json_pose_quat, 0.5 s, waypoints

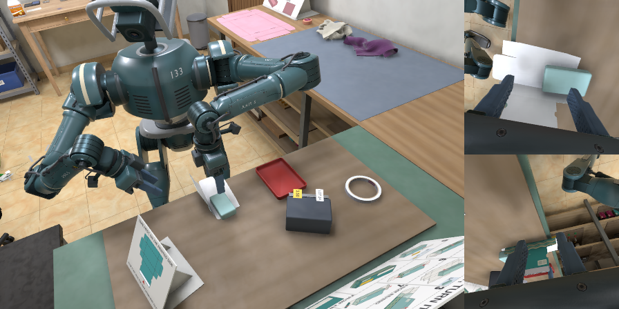R 393 -56 92, -12 52 -85, -98 -22 0, 40. L 408 110 83, 1 0 -100, 98 21 1, 74. Base. Camera 1005 97 693, -74 9 -66, 20 98 -9
{"right": {"position": [0.393, -0.056, 0.092], "rotation": [0.171, -0.750, 0.602, 0.215], "gripper": 0.040}, "left": {"position": [0.408, 0.110, 0.083], "rotation": [0.001, 0.628, 0.778, 0.003], "gripper": 0.074}, "base": [0.000, 0.000, 0.000]}

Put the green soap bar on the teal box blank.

{"left": {"position": [0.448, 0.119, 0.050], "rotation": [0.001, 0.610, 0.792, 0.003], "gripper": 0.104}}
